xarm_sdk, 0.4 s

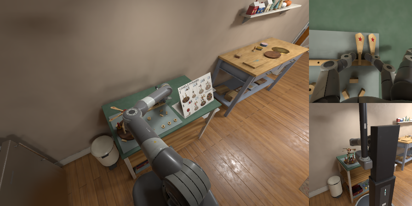R 796 -203 71, 47 1 -88, 14 -99 6, 24, tips 0 -25 175, 30 125 157, 0 22 178, -30 125 157. Base. Camera 15 129 953, 64 -24 -73, -35 -94 0
arm.set_servo_cartesian([795.6, -203.1, 71.1, 176.0, -27.8, 9.9])
arm.set_gripper_position(133)
arm.move_thumb(0.0, -25.0, 175.3)
arm.move_index(30.3, 124.6, 157.1)
arm.move_middle(0.0, 22.1, 177.9)
arm.move_ring(-30.3, 124.6, 156.9)
base.move(0.0, 0.0, 0.0)

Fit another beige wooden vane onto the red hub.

arm.set_servo_cartesian([795.8, -202.9, 54.0, 176.0, -27.8, 9.9])
arm.set_gripper_position(79)
arm.move_thumb(0.0, -20.0, 175.3)
arm.move_index(30.3, 124.7, 157.3)
arm.move_middle(0.0, 15.7, 177.9)
arm.move_ring(-30.3, 124.5, 157.0)
base.move(0.1, 0.0, 0.0)
